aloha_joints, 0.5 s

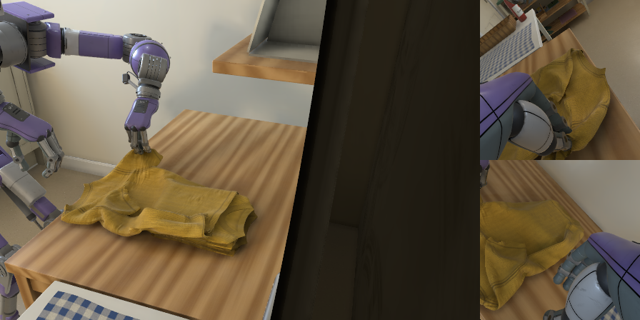R joints 105 65 -54 118 78 -80 24, 507 -220 182, -5 -2 -100, 90 43 -5, 35, tips 15 22 124, 21 72 125, 4 72 125, -12 73 122. L joints 110 46 -78 99 98 -63 -30, 523 87 81, 0 3 -100, -20 98 3, 0, tips 15 -40 125, 21 -52 126, 9 -52 126, -13 -47 122. Torso joints 324. Base. Camera 1136 -702 592, -32 81 -49, 92 38 3
[1.927, 0.795, -1.357, 1.725, 1.716, -1.097, -0.524, 0.00, 0.015, -0.040, 0.125, 0.021, -0.052, 0.126, 0.009, -0.052, 0.126, -0.013, -0.047, 0.122, 1.839, 1.129, -0.942, 2.054, 1.364, -1.393, 0.424, 0.37, 0.015, 0.022, 0.124, 0.021, 0.072, 0.125, 0.004, 0.072, 0.125, -0.012, 0.073, 0.122, 0.324, 0.000, 0.000, 0.000]

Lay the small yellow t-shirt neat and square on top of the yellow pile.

[1.992, 0.672, -1.350, 1.669, 1.702, -1.162, -0.443, 0.00, 0.020, -0.081, 0.103, 0.019, -0.027, 0.113, 0.005, -0.038, 0.119, -0.013, -0.048, 0.122, 1.839, 1.129, -0.942, 2.054, 1.364, -1.392, 0.424, 0.36, 0.015, 0.022, 0.124, 0.021, 0.072, 0.125, 0.004, 0.072, 0.126, -0.012, 0.072, 0.122, 0.324, 0.000, 0.000, 0.000]
